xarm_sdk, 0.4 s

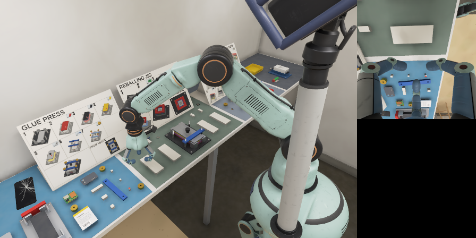R 494 260 96, -1 -1 -100, -78 63 0, 44, tips 0 -30 132, 26 15 133, -26 15 133. Base. Camera -95 710 839, 51 -62 -59, -78 -63 -1
arm.set_servo_cartesian([494.2, 259.6, 95.5, -179.9, -0.6, -128.8])
arm.set_gripper_position(261)
arm.move_thumb(0.0, -29.8, 132.4)
arm.move_index(26.0, 14.9, 132.5)
arm.move_middle(-25.7, 14.8, 132.7)
base.move(0.0, 0.0, 0.0)

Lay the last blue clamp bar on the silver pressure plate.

arm.set_servo_cartesian([511.5, 362.6, 89.3, -179.9, -0.4, -79.8])
arm.set_gripper_position(262)
arm.move_thumb(0.0, -29.6, 132.5)
arm.move_index(25.7, 14.7, 132.4)
arm.move_middle(-25.8, 14.8, 132.6)
base.move(-0.1, 0.1, 0.0)
